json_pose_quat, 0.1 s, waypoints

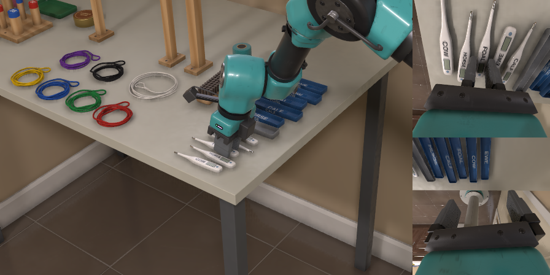R 644 -248 194, 0 0 -100, 0 -100 0, 94. L 717 55 19, 25 -4 -97, -15 -99 1, 21. Camera 130 1108 869, 43 -71 -56, -88 -48 -7
{"right": {"position": [0.644, -0.248, 0.194], "rotation": [0.000, -1.000, 0.000, 0.000], "gripper": 0.094}, "left": {"position": [0.717, 0.055, 0.019], "rotation": [0.012, 0.989, -0.075, 0.125], "gripper": 0.021}}

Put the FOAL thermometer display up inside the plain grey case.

{}
